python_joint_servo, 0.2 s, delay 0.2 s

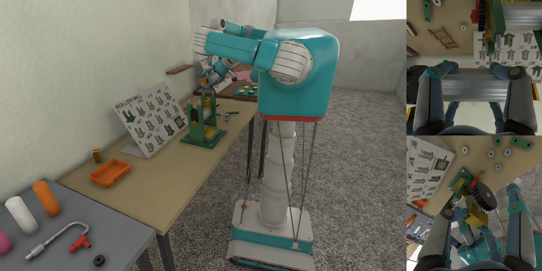R joints 67 72 -43 122 -71 86 79, 375 -219 351, 0 34 -94, -97 22 8, 24, tips 0 -18 123, 76 0 122, 0 19 123, -75 0 122. L joints 106 3 -84 99 -128 88 -114, 390 -147 299, 72 -16 -68, -32 79 -52, 73, tips 0 45 123, 45 0 123, 0 -42 123, -43 0 123. Torso joints 490. Base. Camera 98 994 619, 26 -83 -49, -96 -26 -6
right.servo_j([1.164, 1.265, -0.752, 2.122, -1.243, 1.501, 1.371])
right.gripper.move(0.024)
right.move_thumb(0.000, -0.018, 0.123)
right.move_index(0.076, 0.000, 0.122)
right.move_middle(0.000, 0.019, 0.123)
right.move_ring(-0.075, 0.000, 0.122)
left.servo_j([1.857, 0.059, -1.473, 1.732, -2.229, 1.530, -1.995])
left.gripper.move(0.073)
left.move_thumb(0.000, 0.045, 0.123)
left.move_index(0.045, 0.000, 0.123)
left.move_middle(0.000, -0.042, 0.123)
left.move_ring(-0.043, 0.000, 0.123)
torso.move(0.490)
base.move(0.000, 0.000, 0.000)

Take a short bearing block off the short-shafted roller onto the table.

right.servo_j([1.174, 1.269, -0.756, 2.091, -1.234, 1.512, 1.344])
right.gripper.move(0.009)
right.move_thumb(0.000, -0.007, 0.118)
right.move_index(0.075, 0.000, 0.122)
right.move_middle(0.000, 0.003, 0.115)
right.move_ring(-0.075, 0.000, 0.121)
left.servo_j([1.860, 0.062, -1.466, 1.739, -2.228, 1.535, -1.993])
left.gripper.move(0.058)
left.move_thumb(0.001, 0.023, 0.119)
left.move_index(0.009, -0.001, 0.112)
left.move_middle(0.008, -0.009, 0.112)
left.move_ring(-0.015, 0.001, 0.116)
